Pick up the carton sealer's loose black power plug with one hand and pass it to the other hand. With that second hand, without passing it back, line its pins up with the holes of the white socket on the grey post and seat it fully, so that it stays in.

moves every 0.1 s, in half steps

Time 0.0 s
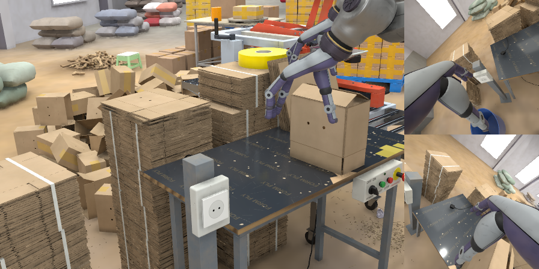C520 R577566573500600500414499551106t516488636i528615637m506616638r482616634 L550570482500600501586500449106t517512636i528385637m506384638r482384634

hold
Rm500498500
Rm500480500r501490502
Rm500458495r504459498
Rm500436476r506431479
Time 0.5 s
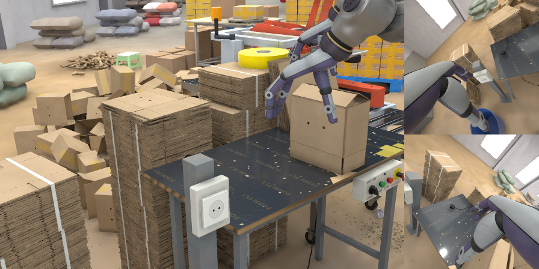C520 R577566573500600500414500551096t516488636i528615637m506585636r485590635 L550570482500600501586500449106t517512636i528385637m505384638r482384634

Rm500441461r505431459
Rr503458464
Rr501482474
Rr500495488
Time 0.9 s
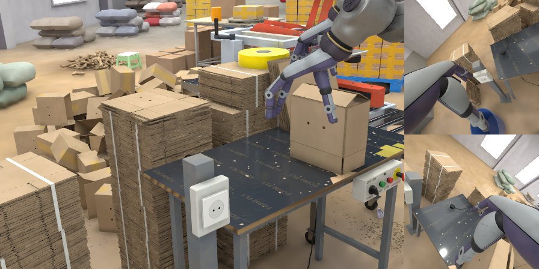C520 R577566573500600500414499551072t517488636i528615637m506537600r489532594 L550570482500600501586500449106t517512636i528385637m506384638r482384634

Rr500497492
Lm500501500
Lm500519500r501510502
Lm500542495r504541499
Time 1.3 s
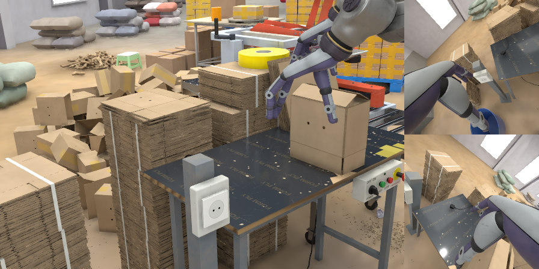C520 R577566573500600500414499551072t517488636i528615637m506537599r489531588 L550570482500600501586500449106t516512636i528385637m506395638r483390635

Lm500565476r506569479
Li500501500m500560461r505569459
Lr503542463
hold
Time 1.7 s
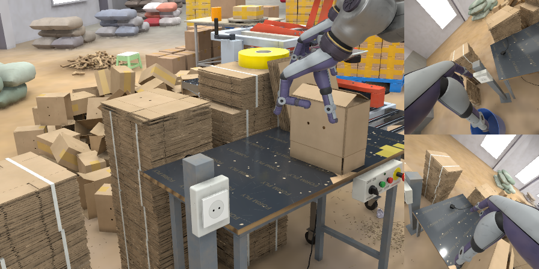C520 R577566573500600500414500551072t517488636i528615637m506537599r489531588 L550570482500600501586500449072t517512636i528386637m506462602r489465598

Lm500503494r500505490
Ri500499500 Li500501500r500504491
R487504506503500498500t500506501i499494501 L497506502503502498500t500494501i499509501
R467512515507502496500t500511501i499488501 L491512504510502493500t500489501i499514501r500501496
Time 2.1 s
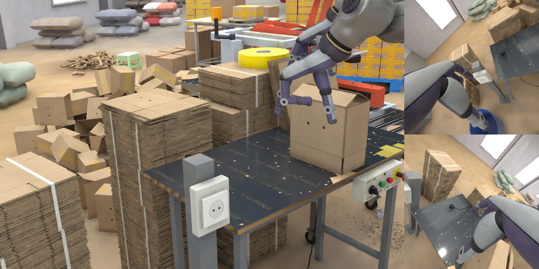C520 R575566574501600502414500551066t517491636i528611638m505537599r489531588 L549571483502600503586500448065t517509636i528392638m505463599r489469589

R442524524513502494500t500512501i499486501 L483522507516504492500t500487501i499514501
R423534532518502491500t500512500i499489500 L479532512522506490500t500488500i499512500
R410544530521502488500t500511500i499490500 L475540514528504489500t500488500i499511500
R411548528522502490500t500511500i499490500 L477540513528502489500t500489500i499510500
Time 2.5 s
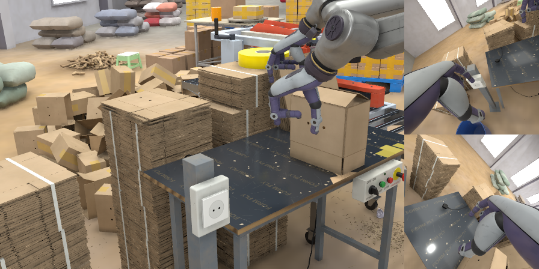C520 R560573580507599513415499553046t517504637i527597639m505537599r489530588 L546577486509598517584502446044t517495637i526406638m506463599r489469588

R409552522522500493500t500505500i500495500m500499499r500500499 L477542513529502490500t500499500i500500499
R413554517522498493500t501516499i499485499m500498495r500499496 L479546516529500490500t500490500i499509499m500501498r500501498
R414558511522498493500t500502500i500498500m500500499r500501500 L479548516528496491500t500499500i500503500m500501500r500500501
R415564508523498495500t500510499i499489498m500500499r500500499 L480552518529492493500t500497500m500500501r500500501
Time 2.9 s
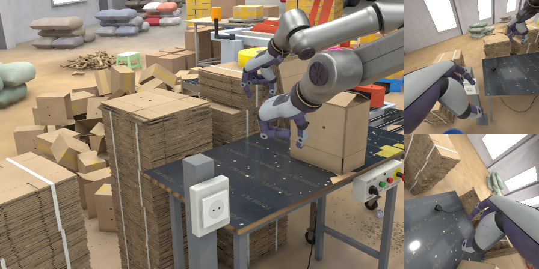C520 R539586585514594530415497552028t517516637i526586638m505536596r489531587 L540588490516590541585509448031t517487637i526414638m506464598r489470588

R424562504521496496500t499495500i500505500m500501503r500501502 L482550517526490495500t500497500i500504500m500500501r500500501
R432558502517496496500 L487544516524490496500t501485498i499516497m500501496r500501496
R440554499515496497500 L490540514521488498500t500499500i500499500m500499500r500500499
R437564496518494498500r500500501 L485544514521484498500t500502500m500499501r500500501
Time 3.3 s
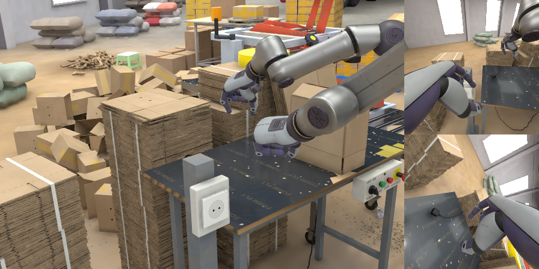C520 R526597586516590541413493550033t516513637i526589638m506536599r489531588 L538596494515582555589514456018t517478636i525423637m505465596r489470586

R432576495519494497500i500501500 L486548519519480500500
R432580492519494497500 L488548518517476501500m500500501
R435586488518492498500 L488546518516474502500
R444586487518492498500 L491536515512474504500
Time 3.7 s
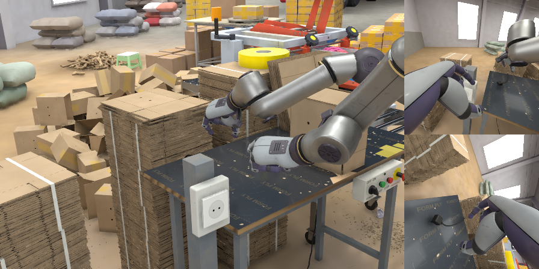C520 R510616584517582555411489544034t516512637i526590638m505536599r489531588 L534607499502573568595520476030t517485637i526413638m506464599r489470588

R447592489518492498500 L493532514511472505500
R453596490516490499500 L496526512510472508500
R461594492513490498500 L499518510508474509500
R469590496512492500500 L501512509505476508500
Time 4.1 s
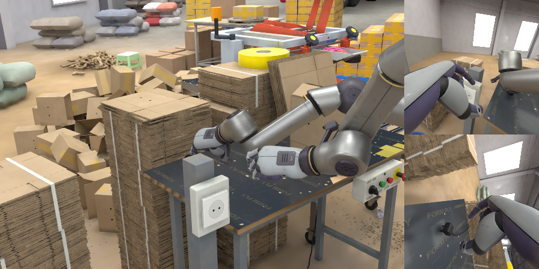C520 R500636583514575565408486536034t516512637i526590638m506536599r489531588 L532612501483567572596526498030t517485637i526413638m506464599r489470588

R478578503510492501500 L503508508503478508500
R488560508 L503502508503484508500
R494542506503496501500 L502500506502488506500
R496520505 L501500502
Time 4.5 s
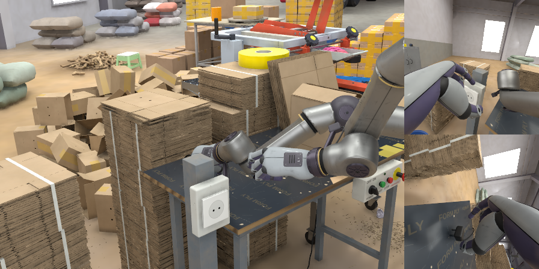C520 R497648584512572568407485533034t516512637i526590638m505536599r489531588 L532612503472565570595531509030t517485637i526413638m505464599r489470588

R499508503
hold
hold
R503514515497498499500
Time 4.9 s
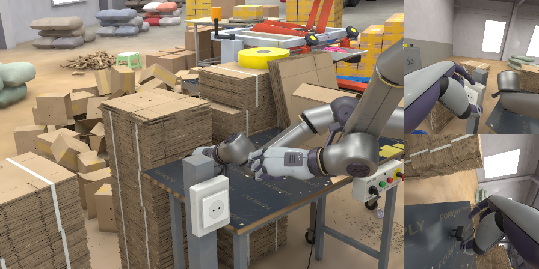C520 R497648584512572568407484532034t516512637i526590638m505536599r489531588 L532612502472565570595531509030t517485637i526413638m506464599r489470588

R504530531496494501500t500503500i500497500
R505536537497494499500t500505500i499495500
R505532530497498499500t500505500
R504524521t500501500i500499500
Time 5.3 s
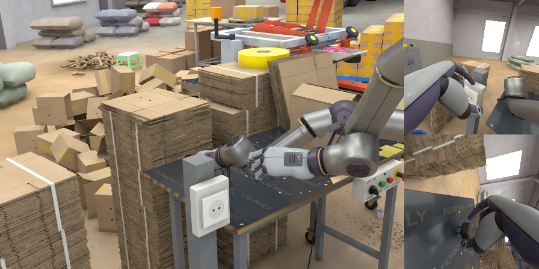C520 R498655592510574567406486530028t516516637i526585638m506536599r489531588 L532612502472565570595531509030t517485637i526413638m506464599r489470588

R503516515t501508500i500491499m500499498r500499498
R500506507t500501500i500499500m500500499r500499500
Rt500505499i499494499r500500499
Rt500498500i500503500m500501501r500500501
Rt500501500i500498500m500500501
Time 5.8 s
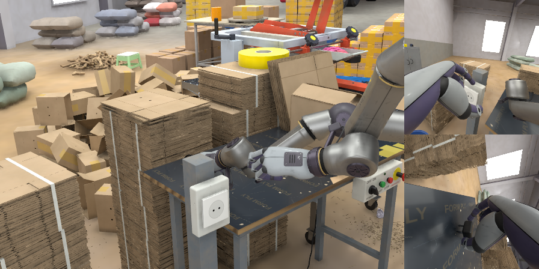C520 R498657593510574566406486530021t517520636i525581638m506536598r489530588 L532612503472565570595531509030t517485637i526413638m506464599r489470588

Rt500503501i500497501
hold
Rt500505500i500496500
Rt500505500i500494500
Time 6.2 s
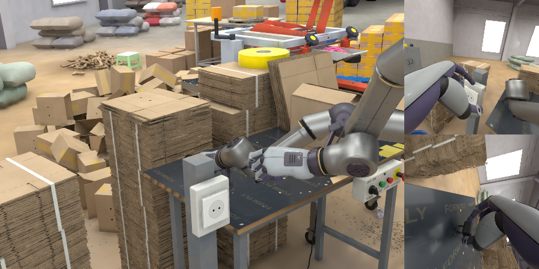C520 R498657593510574567406486530017t517523637i525578638m505536599r489530588 L532612503472565570595531509030t517485637i526413638m505464599r489470588

Rt500505500i500494500
Rt500505500i500494500
Rt500506499i499493498m500500499r500500499
Rt502519495i499481493m500498496r500499496
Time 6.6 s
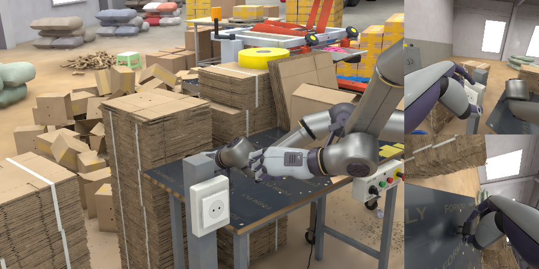C520 R498657593510574567406486530012t516526637i524574639m505536598r489530588 L532612503472565570595531509030t517485637i526413638m505464599r489470588

Rt503531489i497470487m500498495r500498495
Rt504534488i497468486m500498495r500499495
R500500500t505534488i497467486m500498495r500499495
Rt507533488i497467485m500498495r500499495
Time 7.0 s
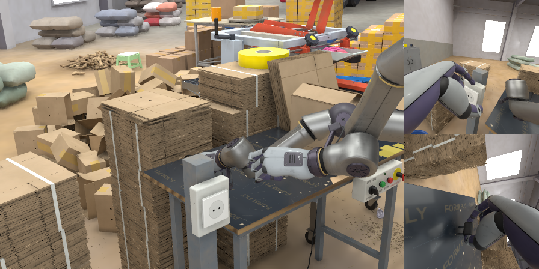C520 R498657593510574567406486530008t513529636i524573638m505533592r489529581 L532612503472565570595531509030t517485637i526413638m505464599r489470588

Rm500498495r500499495
Rt509533488m500498495r500499495
R500496500i497466485m500499495r500499495
R501482494498500501500m500499495r500499495
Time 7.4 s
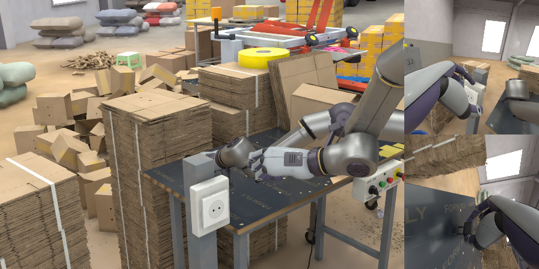C520 R498657593510574567406486530007t513529636i524573638m505531586r489528576 L532612503472565570595531509030t517485637i526413638m506464599r489470588

R501466490495504503500
R505456485489512509500t509533488m500500496r500500496
R508458480484518513500
R511464481480522513500
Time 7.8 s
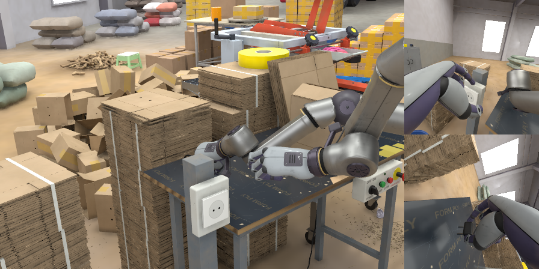C520 R499648589510581558411482541007t513529636i524573638m506531581r489527571 L532612503472565570595531509030t517485637i526413638m505464599r489470588

R511472481478524514500m500501497r500501499
R512476478479526516500
R515482478478526514500
R515484478478526514500t510533488
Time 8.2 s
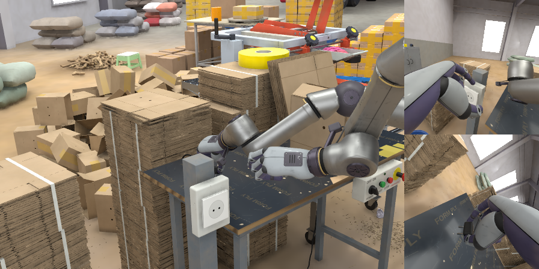C520 R502643584509590542422480560007t513529636i524573638m506532579r489528570 L532612503472565570595531509030t517485637i526413638m506464599r489470588

R513488477478526514500 L501502502
R515490478478528514500 L498510508502496499500
R515490478480528513500 L495518515503492501500
R515492476480528513500 L494528520503486501500
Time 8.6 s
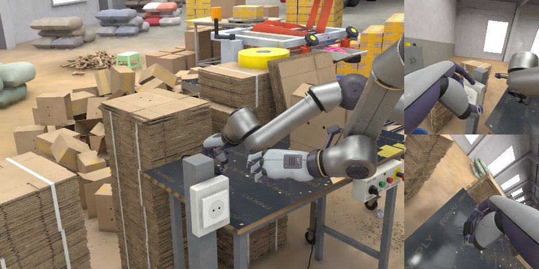C520 R505642579506596527436483575007t513529636i524573638m505532579r489528570 L532614504470565570594531512030t517485637i526413638m505464599r489470588

R515492476480530513500t511533488 L493532526503484501500
R516494477479530512500 L494532528504484502500
R517494475479528512500 L497530528504482502500
R517494475481530510500 L501528528504482502500
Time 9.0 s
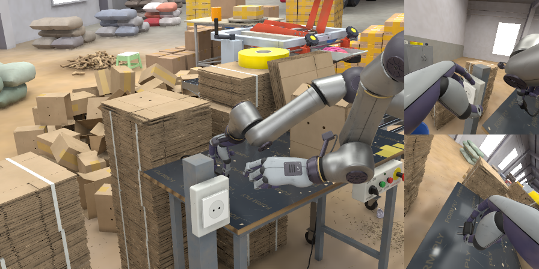C520 R508641572499600509458491590008t514528637i524573638m506532579r489528570 L530622511459562567591531527030t517485637i526413638m506464599r489470588

R517496475481530510500 L502526525505484504500
R517496475479530509500 L504524524505484504500
R518496473479530509500 L506524524505484504500
R517498472481532508500 L509522521505484504500
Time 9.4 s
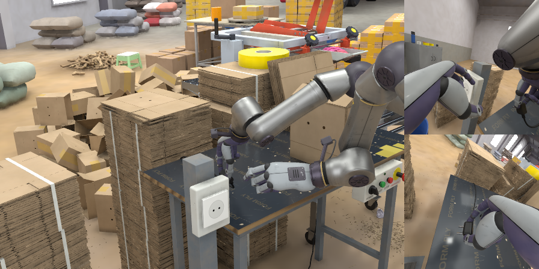C520 R512640566491600495480503598008t515528637i524573638m505532579r489528570 L531627516450558564586532539030t517485637i526413638m505464599r489470588

R518498473481532508500 L510520519504484507500
R519496471481532508500t511534487 L512520521504484507500
R522496471483532507500 L513520520506484506500
R521498470482532505500 L515520516506484506500
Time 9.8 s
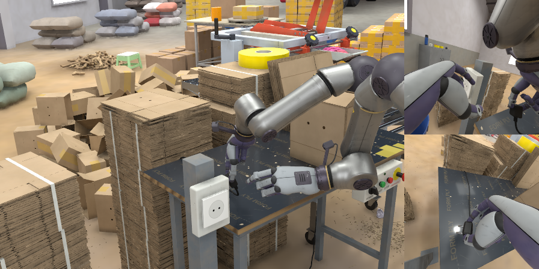C520 R515640560484598486500514599008t516528637i524573638m506532579r489528570 L533630519441554560580534549030t517485637i526413638m506464599r489470588

R521496470482532505500 L518520517504484507500
R521496470483532504500 L520516516504484507500
R522498469482532502500 L520516513505486508500
R524496467482534502500 L520516513505486508500
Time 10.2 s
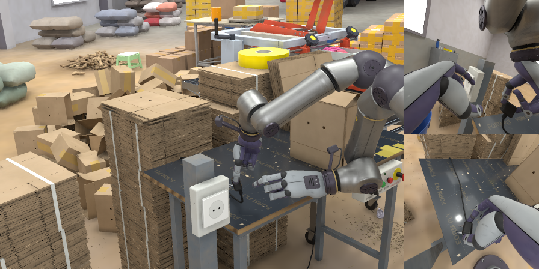C520 R520639552474594478526529592008t517528637i524573638m506532579r489528570 L537635522430547554571536560030t517485637i526413638m506464599r489470588

R524494467482534502500 L520516513506486506500
R525494465481534500500 L522514512507484507500
R526496464483532499500 L521512510505484508500
R527494461484534498500 L521512510505486508500
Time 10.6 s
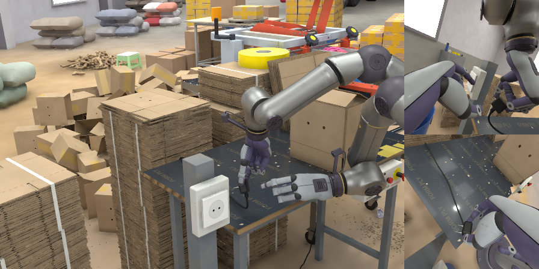C520 R525638545468591474545539580008t518528637i524573638m506532579r489528570 L541637524423542548562537569030t517485637i526413638m505464599r489470588

R528492462483534497500 L515510509507488507500
R525492465486528497500 L508506509507488507500
R521492470488524496500 L501502509506490506500
R518494476491518497500 L494498506505494504500
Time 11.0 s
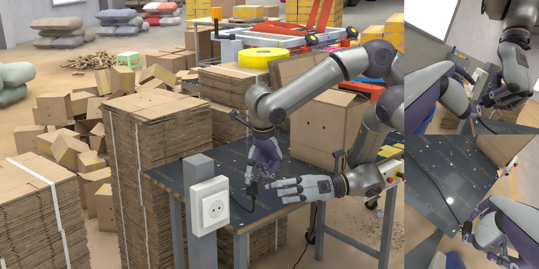C520 R530636538463589473562545563008t518528637i524573638m505532579r489528570 L543638526416535542554536576030t517485637i526413638m505464599r489470588

R512496482492512498500t506534487 L489496505504496502500
R508498490494506499500
hold
L500498500
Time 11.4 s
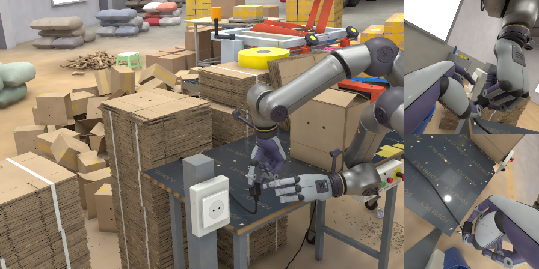C520 R532636535462588472566547558008t517528637i524573638m505532579r489528570 L542638527415534541552535578030t517485637i526413638m506464599r489470588

R500498500499500498500
hold
R500500500
hold
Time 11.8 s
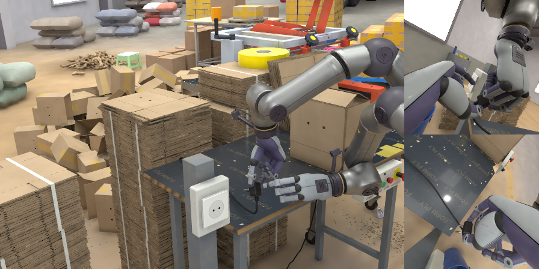C520 R532636535462588472567547558008t517528637i524573638m505532579r489528570 L542637527415534541552535578030t517485637i526413638m506464599r489470588

hold
hold
hold
hold
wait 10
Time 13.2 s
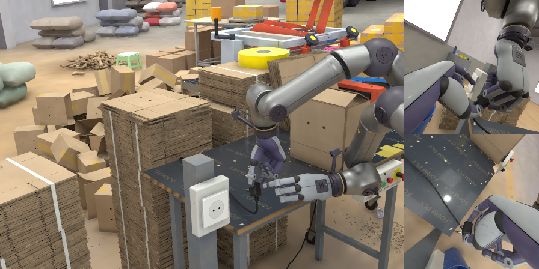C520 R532636535462588472567547558008t517528637i524573638m506532579r489528570 L542637527415534541552535578030t517485637i526413638m505464599r489470588

hold
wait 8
Rt505534488
hold
hold
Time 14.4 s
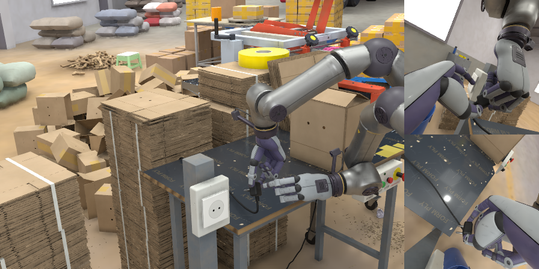C520 R532636535462588472567547558008t515528637i524573638m505532579r489528570 L542637527415534541552535578030t517485637i526413638m506464599r489470588

hold
hold
Rt509533488
hold
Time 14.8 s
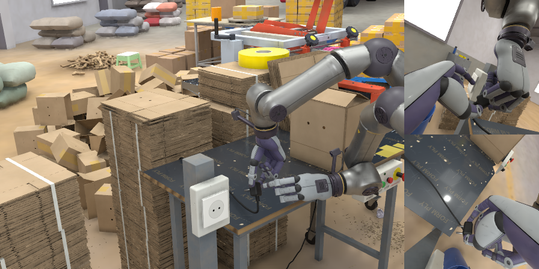C520 R532636535462588472567547558008t515528637i524573638m505532579r489528570 L542637527415534541552535578030t517485637i526413638m505464599r489470588

hold
hold
hold
hold
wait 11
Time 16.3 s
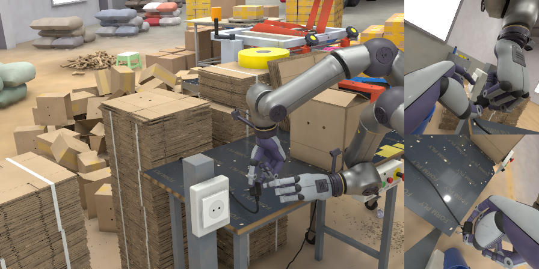C520 R532636535462588472567547558008t516528637i524573638m506532579r489528570 L542637527415534541552535578030t517485637i526413638m506464599r489470588

L488514508504504507500
L474526515509508511500
L466524518508506509500
L466518518504504507500t500496500i500503500
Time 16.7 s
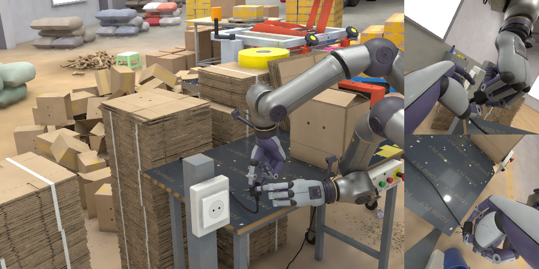C520 R532636535462588472566547558008t516528637i524573638m505532579r489528570 L537641530415527546553535578030t517485637i526413638m506464599r489470588

L474514515502502503500t500495500i500504500m500500499r500500499
L482508509t500486498i499513498m500501496r500501496
Lt500497500i500503500m500500499r500499500
L498500501t500502500i500499500m500500501r500499501
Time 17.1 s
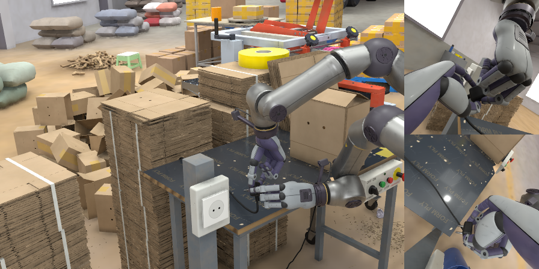C520 R532636535462588472567547558008t516528637i524573638m505532579r489528570 L533643532415525547553535577017t517476636i525421637m505464597r489470586

Lt500502501i500500501r500499502
Lt500497500i500504500
hold
Lt500495500i500505500
